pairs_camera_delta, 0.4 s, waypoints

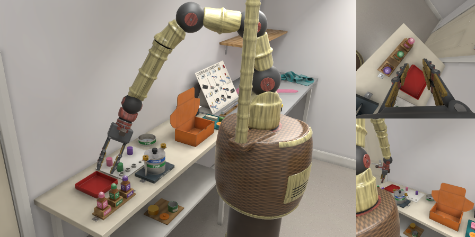R -293 197 1431, -38 93 2, -89 -36 -28, 43. Base. Camera 913, 1 -92 -40

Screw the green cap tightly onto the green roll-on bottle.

position x=+10 y=-36 z=+144 rotation rx=+16.2 ry=-18.3 rz=-5.9 grip=+3 | base forward=+0 left=+0 turn_left=+0.0
